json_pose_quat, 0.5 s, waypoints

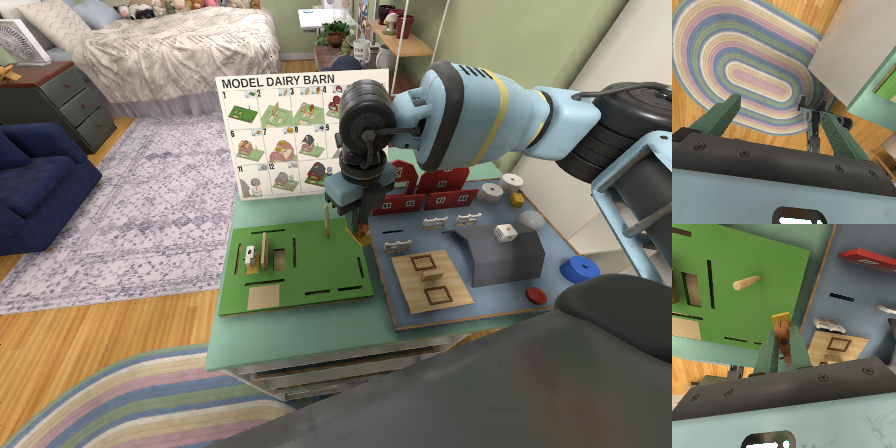R 472 -157 121, -1 -1 -100, 26 -96 1, 16. L 403 397 205, 0 0 -100, 0 -100 0, 110. Base. Head -18 50. Camera 197 -24 478, 61 -20 -77, -31 -95 0
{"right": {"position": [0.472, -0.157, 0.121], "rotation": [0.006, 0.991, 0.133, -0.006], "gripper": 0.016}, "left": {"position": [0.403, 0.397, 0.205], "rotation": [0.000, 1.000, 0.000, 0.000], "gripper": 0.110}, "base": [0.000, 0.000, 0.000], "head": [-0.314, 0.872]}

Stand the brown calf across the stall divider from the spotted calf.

{"right": {"position": [0.506, -0.016, 0.099], "rotation": [0.003, 0.998, -0.063, -0.001], "gripper": 0.008}, "left": {"rotation": [0.001, 1.000, 0.000, 0.000]}}
